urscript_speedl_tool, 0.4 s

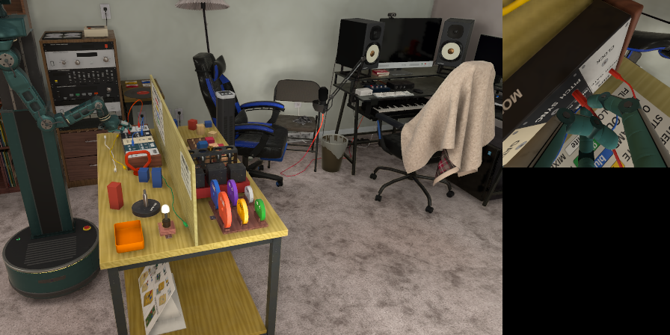R -668 885 2207, 59 54 60, 32 -84 45, 16, tips 0 30 106, 9 5 148, -8 5 148. Base. Camera 1792, 1 45 89, 100 -3 0

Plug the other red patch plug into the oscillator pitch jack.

speedl(in_tool([0.000, 0.002, -0.002, 0.00, 0.00, 0.00]), a=5)
rq_move(226)
set_thumb([0.000, 0.000, 0.002])
set_index([0.047, 0.027, 0.018])
set_middle([-0.046, 0.027, 0.018])
set_base([0.000, 0.000, 0.000])
